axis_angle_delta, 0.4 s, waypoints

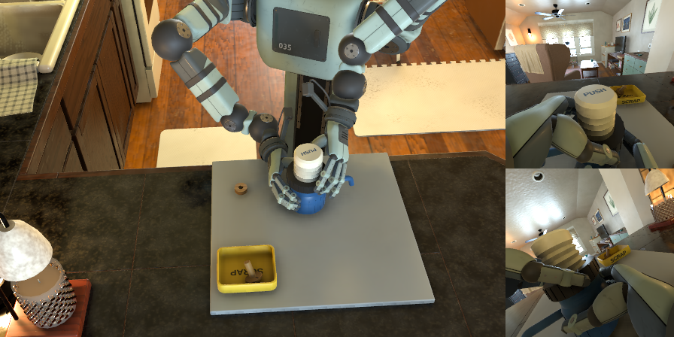R 499 174 967, 22 96 -17, 98 -22 2, 73, tips 14 -3 105, 17 84 105, 2 82 106, -11 82 104. L 497 177 1010, 47 -51 -72, -73 -68 1, 78, tips 16 4 104, 19 -88 104, 2 -85 107, -12 -102 97. Base. Camera 1273 393 1799, -66 -29 -69, -38 93 -3

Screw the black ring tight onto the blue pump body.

right position: -0.1 0.1 0.0; rotation: 0.41 -0.41 0.82 0.3; gripper: 5.8; thumb: -0.4 2.8 0.1; index: -0.1 -1.5 0.2; middle: 0.2 -1.4 -0.1; ring: 0.1 -0.5 0.1
left position: 0.2 -0.1 -0.1; rotation: -0.01 -0.01 -1.00 30.3; gripper: 6.3; thumb: 0.0 -2.8 -0.1; index: 0.1 1.2 0.3; middle: 0.1 1.8 0.0; ring: 0.0 0.1 0.1
base: 0.0 0.0 0.0
